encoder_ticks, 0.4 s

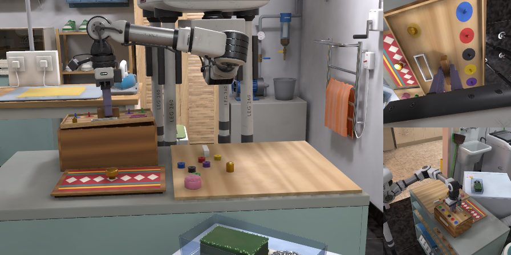R joints 7 105 80 95 77 101 -7, 540 -421 141, 5 3 -100, -99 12 -5, 14. Torso joints 561. Base. Camera 1835 -526 390, -94 25 -23, 26 97 -2
2126,3237,2961,3125,2924,3196,1973,14,561,0,0,2048

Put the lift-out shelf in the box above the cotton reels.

2124,3228,2958,3125,2920,3188,1975,0,561,0,0,2048
